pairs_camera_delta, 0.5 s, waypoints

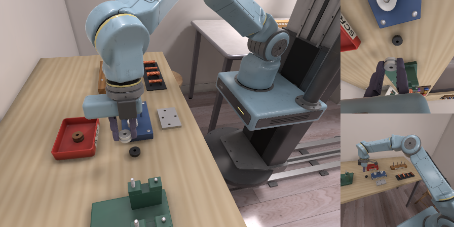R -85 40 417, 0 86 50, 97 -11 19, 24. Base. Camera 384, 4 -76 -64

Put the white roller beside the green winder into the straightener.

position x=+14 y=-68 z=+85 rotation rx=+0.1 ry=+0.1 rz=-0.2 grip=-8 | base forward=+0 left=+0 turn_left=+0.0
